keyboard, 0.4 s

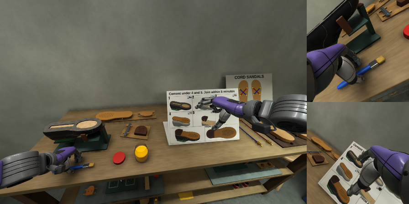R 221 276 333, -26 90 35, -36 -42 83, 90, tips 15 -6 124, 24 100 126, 6 99 125, -10 40 66. L -357 491 247, 0 100 0, 13 0 -99, 29, tips 15 -24 124, 24 -68 125, 6 -69 125, -10 -40 66. Base. Camera 506, 0 52 85, 100 0 0

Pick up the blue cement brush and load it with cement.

R> x1 L> s1 x14 thumb 0 -4 0 index 0 6 0 middle 0 6 0
